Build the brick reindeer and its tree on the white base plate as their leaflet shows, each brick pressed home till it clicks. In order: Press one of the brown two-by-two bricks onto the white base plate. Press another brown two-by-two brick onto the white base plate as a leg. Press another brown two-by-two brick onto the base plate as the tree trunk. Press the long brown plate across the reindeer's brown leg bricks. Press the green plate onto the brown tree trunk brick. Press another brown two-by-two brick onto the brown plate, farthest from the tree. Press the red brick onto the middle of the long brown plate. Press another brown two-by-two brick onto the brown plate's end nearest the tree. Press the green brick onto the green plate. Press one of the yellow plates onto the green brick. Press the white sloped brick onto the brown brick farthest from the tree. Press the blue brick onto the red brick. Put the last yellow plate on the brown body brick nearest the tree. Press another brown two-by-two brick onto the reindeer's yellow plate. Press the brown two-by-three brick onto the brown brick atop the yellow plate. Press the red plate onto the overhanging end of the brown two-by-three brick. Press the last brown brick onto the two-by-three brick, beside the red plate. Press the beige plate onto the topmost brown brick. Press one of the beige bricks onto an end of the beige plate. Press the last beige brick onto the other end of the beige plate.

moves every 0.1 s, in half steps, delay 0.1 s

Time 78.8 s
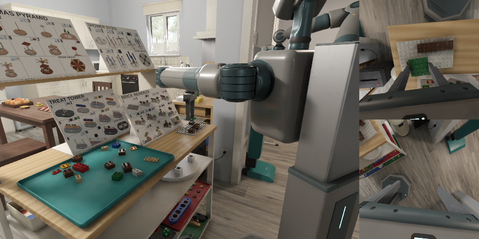C518 R647544566500600500590500543128e715456519 L518604578500600499457499410063e487526500

L506526518
L499518504
hold
hold
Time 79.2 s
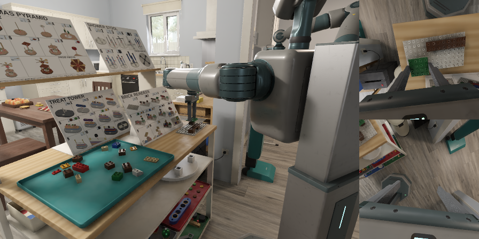C518 R646544566500600500590500543128e715456520 L521608584500600500455500411063e493528503

hold
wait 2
L497498495
L495498495
hold
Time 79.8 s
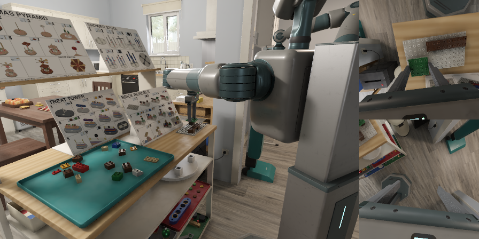C518 R646544566500600500590500543128e715456520 L521608583499600500455500411063e493529503

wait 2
L501500496
L501504496
L501506496
L500506498
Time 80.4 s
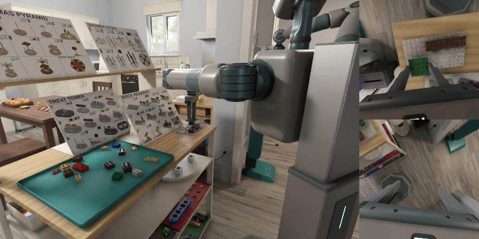C518 R646544566500600500590500543128e715456520 L520609583499600500455500411063e493529503

L500506498
L498508498
L498512498
L499516496
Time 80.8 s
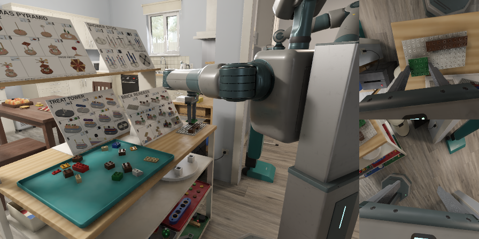C518 R646544566500600500590500543128e715456520 L520610583499600500455500411063e493530503

L499522496
L498526498
hold
hold
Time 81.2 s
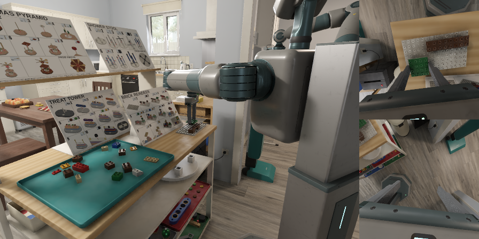C518 R647544565500600500590500543128e715456520 L520611583500600501455500411063e493531503

L499510496
L499502496
L499498496
L499496496
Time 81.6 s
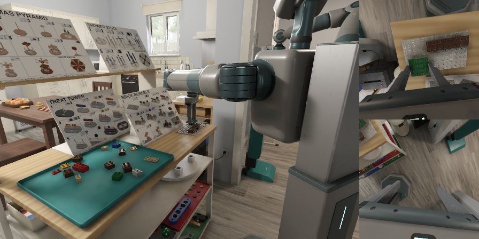C518 R646545565500600500590500543128e715456520 L520611583500600501455500411063e493531503

hold
hold
hold
hold
hold
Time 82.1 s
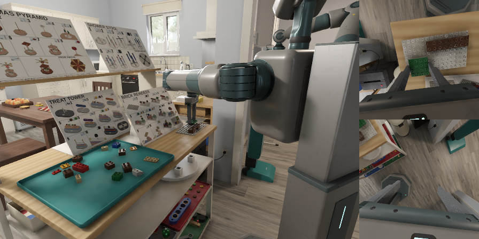C518 R646544566500600500590500543128e715456520 L520611583499600500455500411063e493531503

L500494498
hold
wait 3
L499496496498502500511
hold
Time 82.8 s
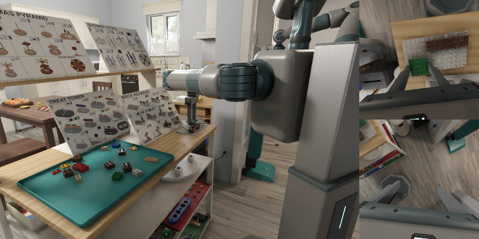C518 R646544566500600500590500543128e715456519 L520611583499600501455500411063e493530503

hold
hold
hold
hold
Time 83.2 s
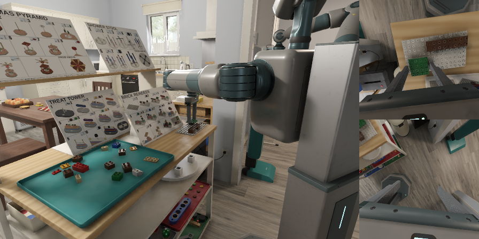C518 R646544566500600500590500543128e715456519 L520610583500600500454500411074e493530503

L498488498
L499466496
L488450479
L466452450e440468464
Re495502505 L445466416500502500500e407474439
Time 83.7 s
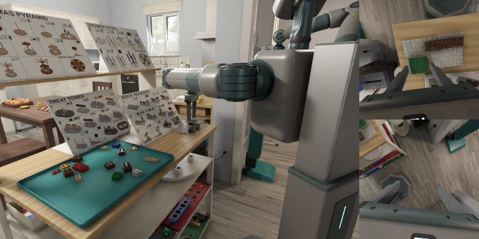C518 R646545566500600500590500543128e715456520 L520606582500600500454500411074e492528503

L426482391500506498500e386482415
L420492380500506498500e384490405
L417500375500506498500e389492400
L417502375498506500500
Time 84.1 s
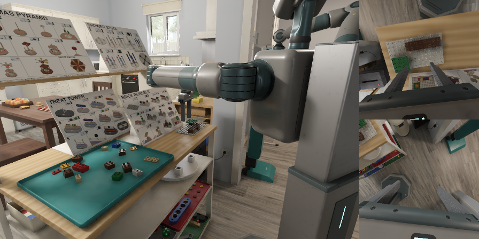C518 R646544565500600500590500543128e715456520 L509602566500600501452501412074e475524491

L417500373498506500500
L417500373498506500500
L415502373498506500500
L415502373498508500500
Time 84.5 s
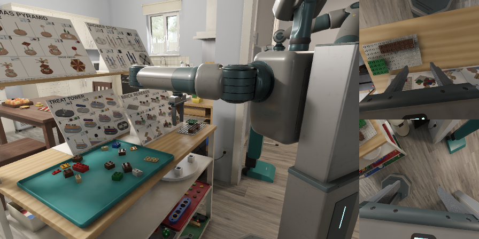C518 R646544566500600500590500543128e716457519 L496603547500600501449501414074e459523473

L415502373e433498377
L417502373498506500500e442496375
L417502373498506500500e448498372
L417502375498506500500e453498369
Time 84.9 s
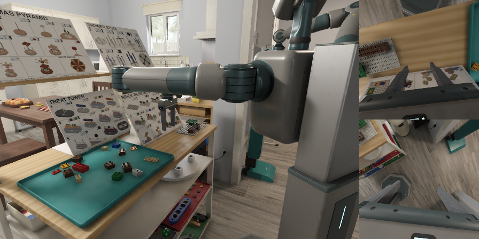C518 R646544565500600500590500543128e716457519 L482603527500600501446501416074e447523453

L417502375498506500500
L417500375498506500500
L419500376498506500500
L419500376498506500500
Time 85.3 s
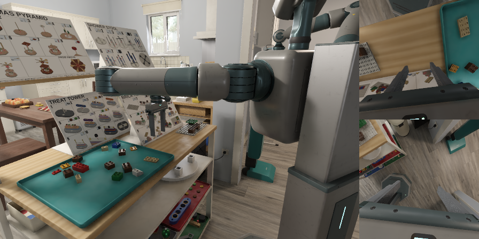C518 R646544565500600500590500543128e715456520 L469604507500600501443500418074e441523430

L419500376500506500500
L419500376500508500500
L417500375
L419500376498506500500
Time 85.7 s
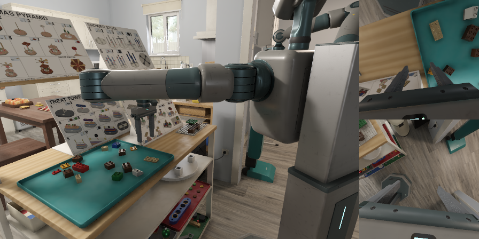C518 R646544565500600500590500543128e715456520 L456604487500600501440501420074e439524407

L419500376498506502500
L419500376498506502500
L419500376500506502500
L420500378500506500500
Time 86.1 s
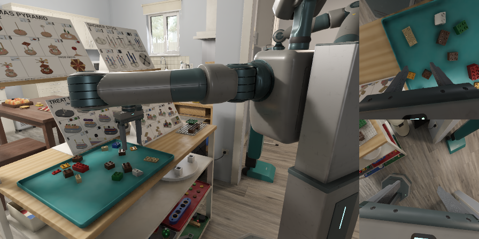C518 R646544565500600500590500543128e715456520 L442604468500600500437500422074e442524386

L423500383500506500500
L431500395
L440500409500504502500
L454506430
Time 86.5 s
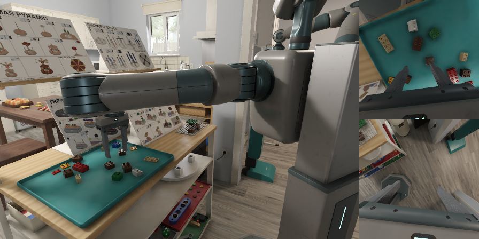C518 R646544565500600500590500543128e715456520 L430605449501600501435501424074e447524368

L469516454e514504474
L485520474498502500500e506506491
Le502506500
hold
